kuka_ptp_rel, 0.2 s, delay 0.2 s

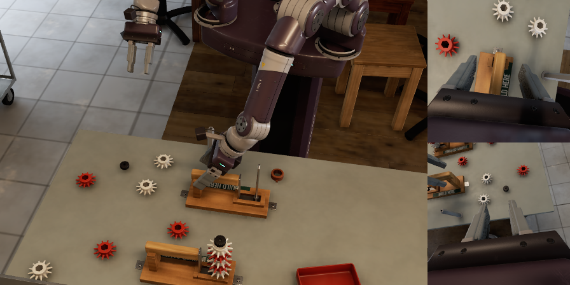R joints 44 -15 49 127 -82 -37 -151, 352 -289 1104, 67 18 -72, 26 -97 0, 36. L joints -12 38 41 70 -115 -32 -120, 508 -21 961, 13 -52 -84, -97 -25 1, 76. Torso joints 820. Base. Camera 1346 386 2001, -65 -29 -71, -42 91 1

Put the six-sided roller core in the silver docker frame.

R: PTP_REL {A1 0.06, A2 0.04, A3 -0.03, A4 -0.01, A5 -0.07, A6 -0.03, A7 0.02}
L: PTP_REL {A1 0.86, A2 -5.72, A3 0.99, A4 4.68, A5 -0.52, A6 -0.42, A7 -0.26}
